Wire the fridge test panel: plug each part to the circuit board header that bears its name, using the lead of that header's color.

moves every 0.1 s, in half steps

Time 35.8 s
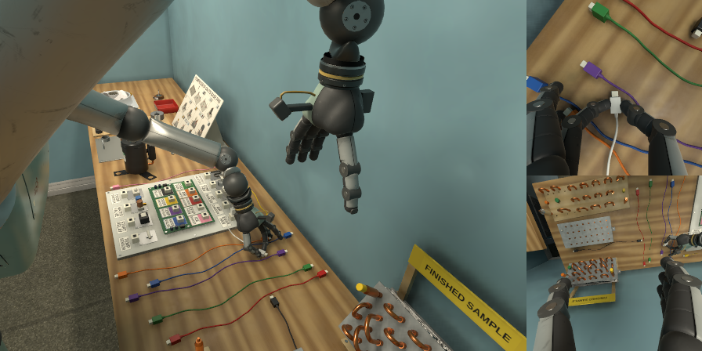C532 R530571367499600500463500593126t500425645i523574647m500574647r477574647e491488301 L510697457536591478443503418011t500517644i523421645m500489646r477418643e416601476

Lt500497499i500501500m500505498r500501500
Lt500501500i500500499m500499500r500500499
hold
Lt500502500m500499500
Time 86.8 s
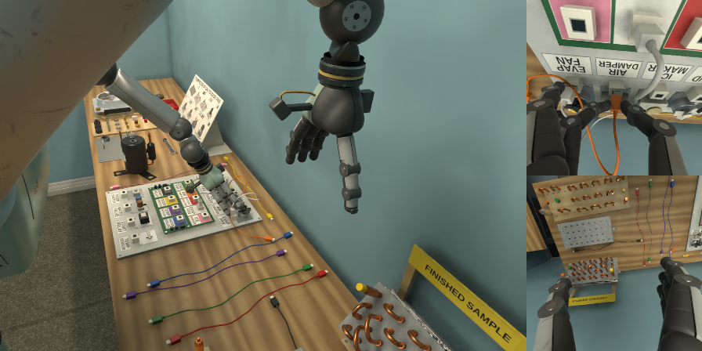C532 R530571367499600500463500593126t500425645i523574647m500574647r477574647e491488301 L477686512541589521457499590009t500517644i523423645m500490644r477416643e391569497

L493512496501500487500t500471484m500539473
L491514497501500487500t500467481m500543467
L493514499500500492500t500464477m500547460
Lt500461473m500550453
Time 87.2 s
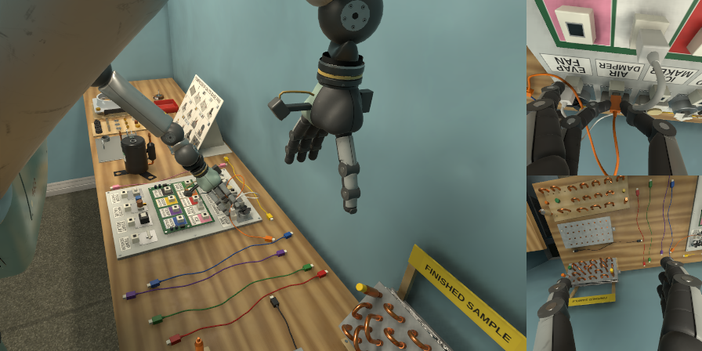C532 R529570367499600500463500593126t500425645i523574647m500574647r477574647e491488302 L476687512549585521457502590008t500516643i523423645m500490644r477416643e388570497

Lt500460471m500551450
hold
Lt500461472
hold
hold
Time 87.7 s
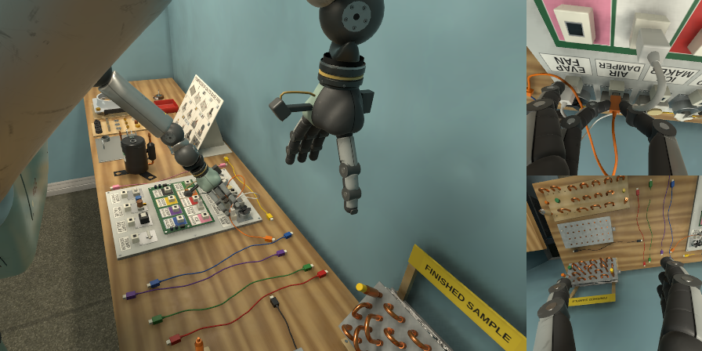C532 R530571367499600500463500593126t500425645i523574647m500574647r477574647e491488302 L476687512549585521457502590008t500515643i523423645m500489644r477416643e388570497

L494514497500500497500
L494518497500500494500
L494522497
L496524499
